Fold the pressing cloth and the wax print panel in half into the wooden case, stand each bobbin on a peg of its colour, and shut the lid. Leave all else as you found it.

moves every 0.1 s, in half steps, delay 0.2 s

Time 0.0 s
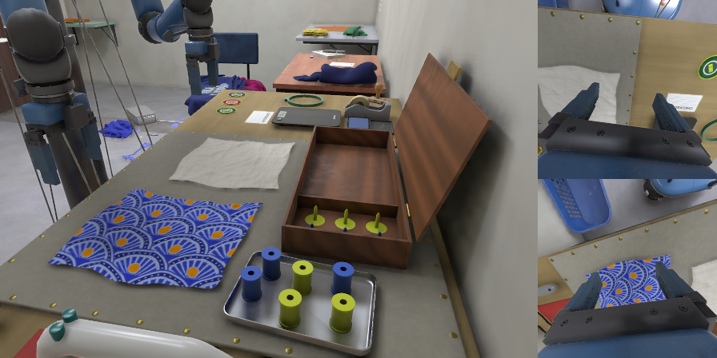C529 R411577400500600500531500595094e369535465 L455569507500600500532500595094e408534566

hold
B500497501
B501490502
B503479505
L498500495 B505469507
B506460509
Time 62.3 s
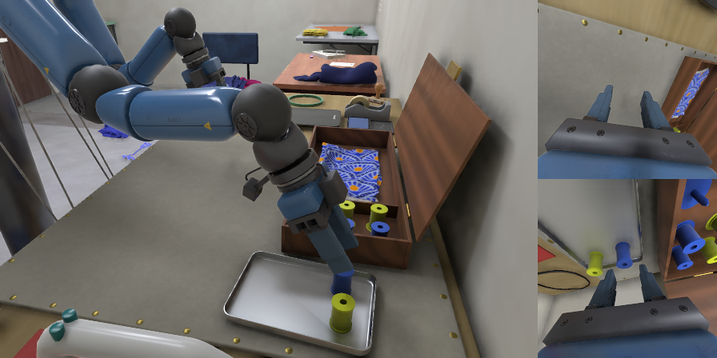C529 R528588350550585482534500594042e430542402 L469578483538592492590462481049e389566523

hold
R499498502
hold
R500502500
R500516500
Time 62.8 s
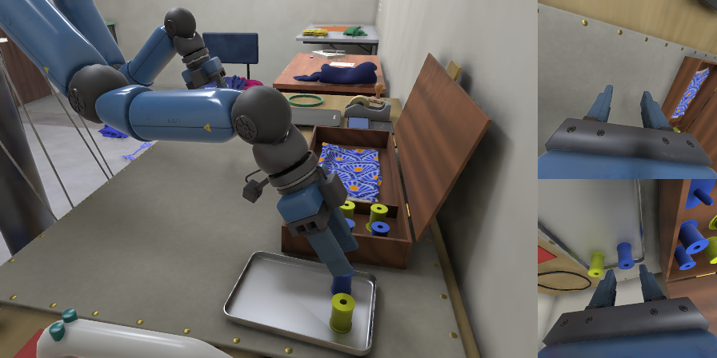C529 R528588349550585482535500594042e430542402 L469578483538592492590462481049e389566523

R500532500
R499540502
R499536502
R500522500
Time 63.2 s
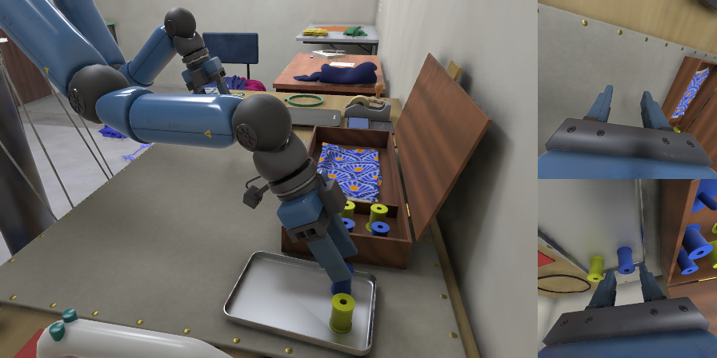C529 R528593349550585482535500594042e430542402 L469578483538592492590462481049e389566523

hold
hold
R499498502497500501484
hold
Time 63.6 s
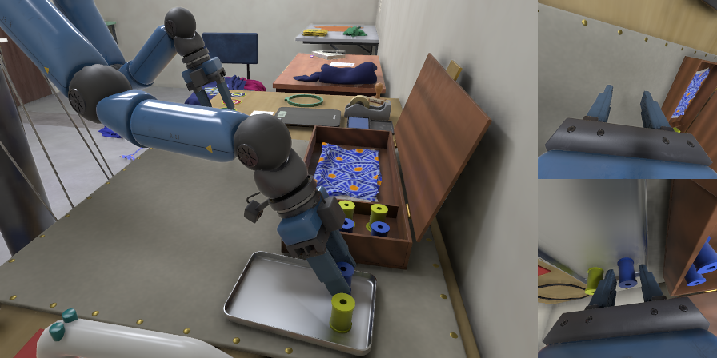C529 R528597349550585482535500594042e431542401 L469578483538592492590462481049e389566523

R500498500500500500500
hold
hold
hold
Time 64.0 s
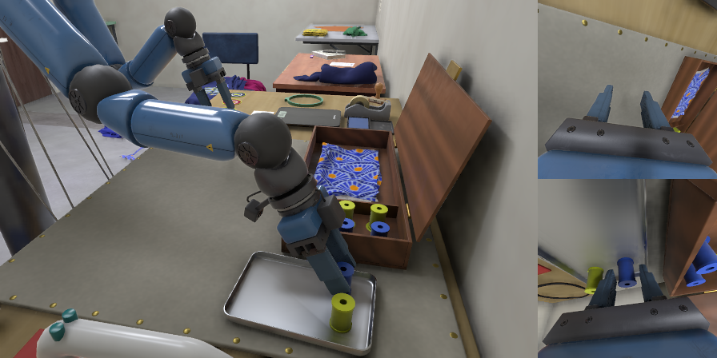C529 R528597350550585481535501594040e430542402 L469578483538592492590462481049e389566523

R500498500
R500484500
R499464502
R498440504
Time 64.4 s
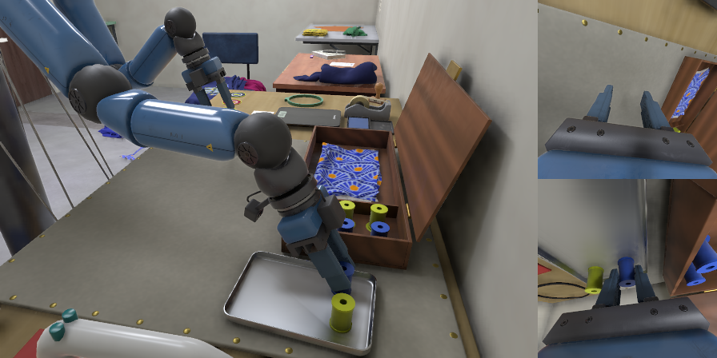C529 R528596350550585481535500594028e431542402 L469578483538592492590462481049e389566523

R497426510
R490440540
R480468576
R475492593
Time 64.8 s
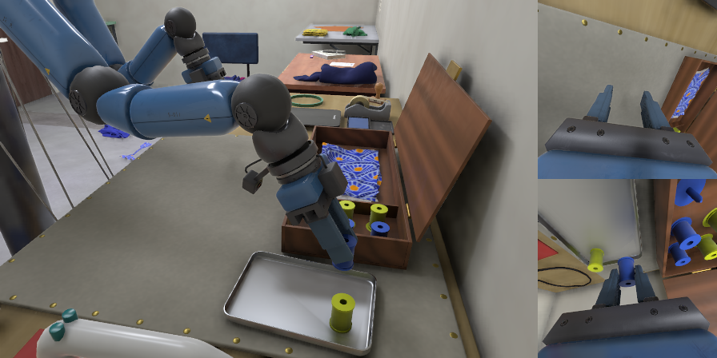C529 R527582353550585481535501594028e429545404 L469578483538592492590462481049e389566523

R473502597
R476512592
R479518577
R488526548
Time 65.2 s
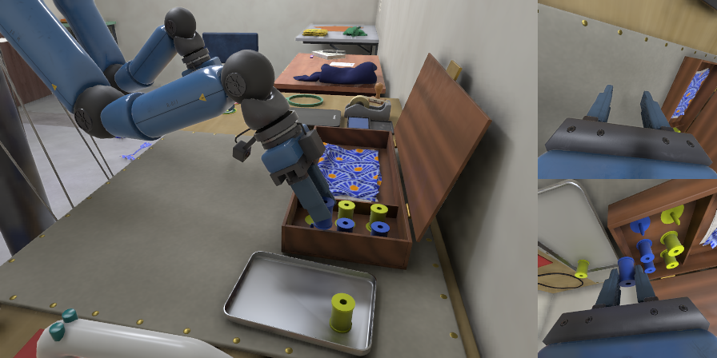C529 R522581371550584481535501594028e424554413 L469578483537592492590462481049e389566523

R494530520
R499520506
hold
hold
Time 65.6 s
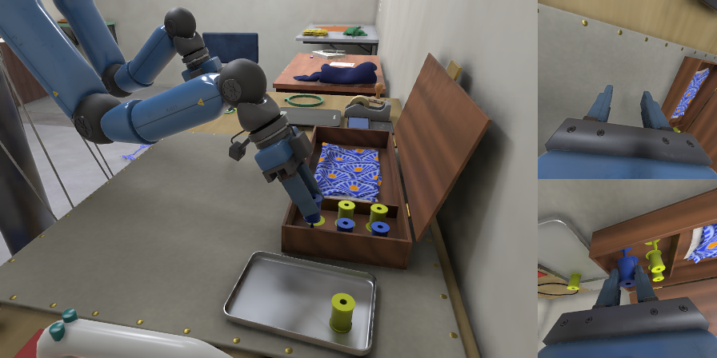C529 R520586380550585481535501594028e419559419 L469578483538592492590462481049e389566523

hold
R498510499502498501500
R499520497
R499530497
R498534499
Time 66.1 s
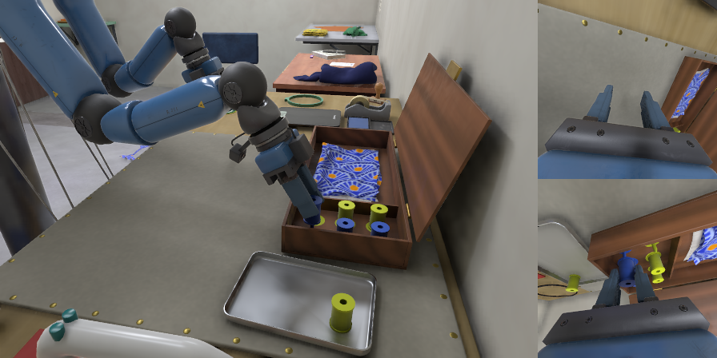C529 R520587380550585482535500594028e419559419 L469578483538592492590462481049e389566523

R500530500
R500524500501500498511
R499514502
hold
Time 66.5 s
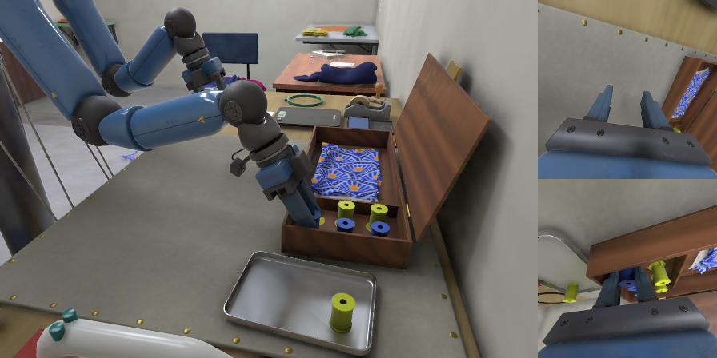C529 R520594380549585482534500594028e418560419 L469578483538592492590462481049e389566523

hold
hold
hold
R498482499
R499464497
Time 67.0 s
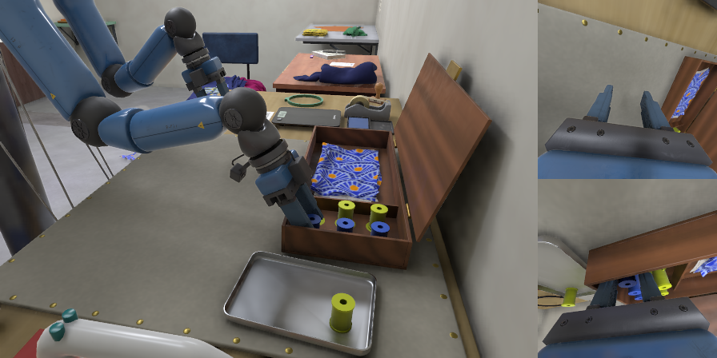C529 R520596380550585482534499594039e417561419 L469578483538592492590462481049e389566523

R501442494497502501500
R502430483497502501503
R507452449500502500500
R511486415500504500500
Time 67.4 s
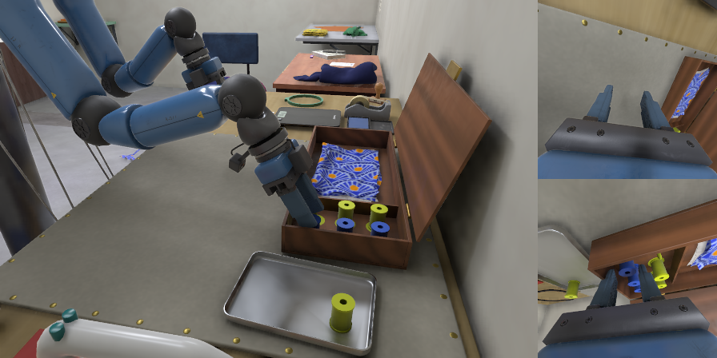C529 R520589379550585481535500594039e419560419 L469578483538592492590462481049e389566523

R512502402500504500500
R511504399500504500500
R511504399500504500500
R511502404500504500500
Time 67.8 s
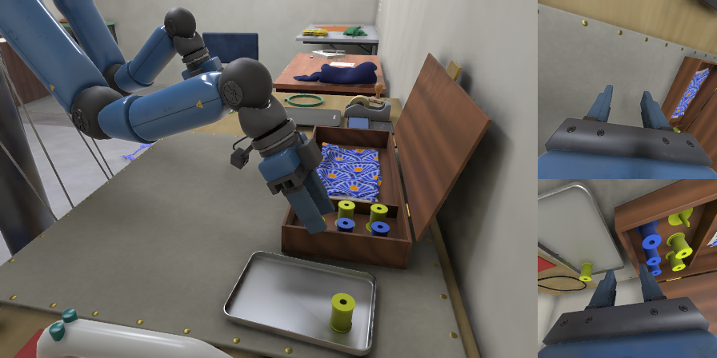C529 R522583364549585480537500593042e424553410 L469578483538592492590462481049e389566523

R510502410498506499500
R509506419
R507514445500502500500
R502518474500502500500
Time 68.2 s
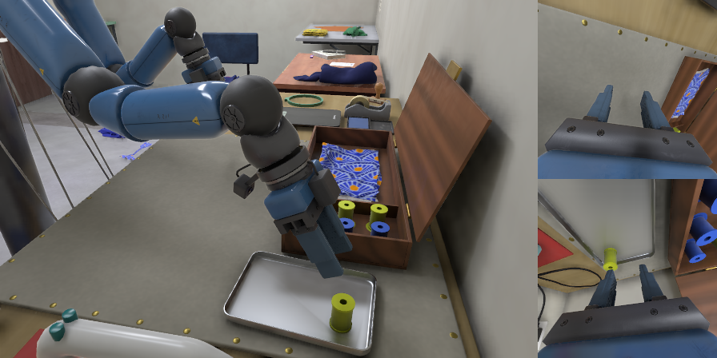C529 R524584342548585478540500592042e430541399 L469578483538592492590462481049e389566523

R500514491
hold
hold
hold
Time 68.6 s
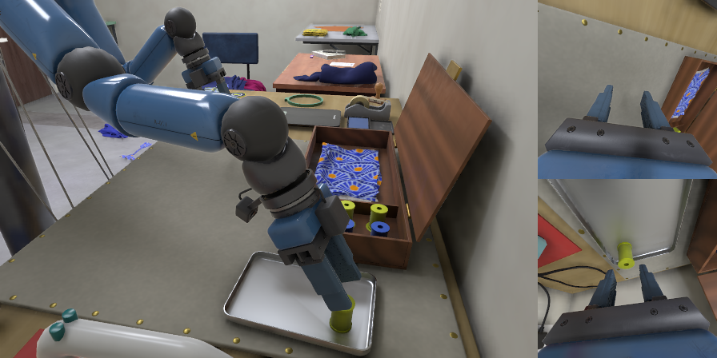C529 R525588334548585478541500591042e432534393 L469578483538592492590462481049e389566523

R501518503
R501536503
R502542501
R502536501501500498500
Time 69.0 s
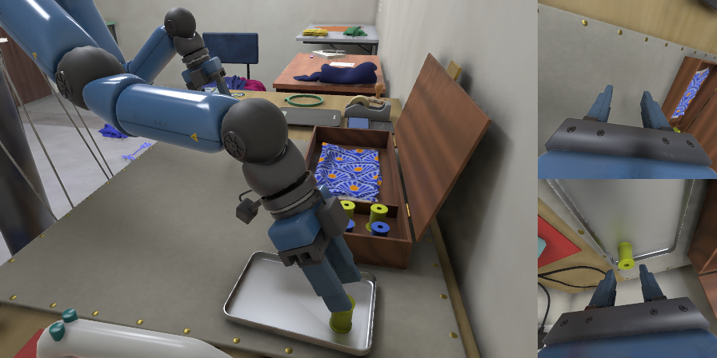C529 R525589334548585478541501591042e432534393 L469578483538592492590462481049e389566523

R499520502
hold
hold
R500498500500500500484
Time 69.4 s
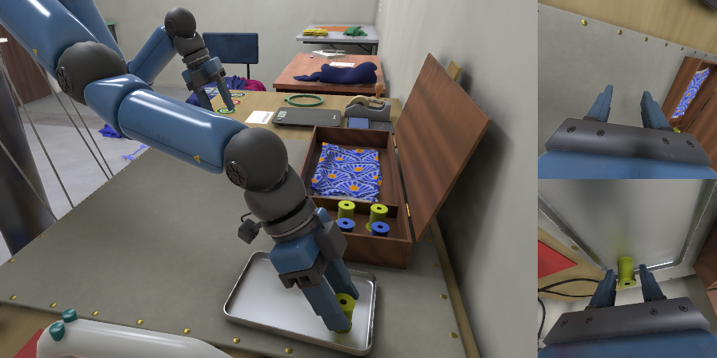C529 R526597334548585478541500591042e433532393 L469578483538592492590462481049e389566523

hold
hold
hold
hold
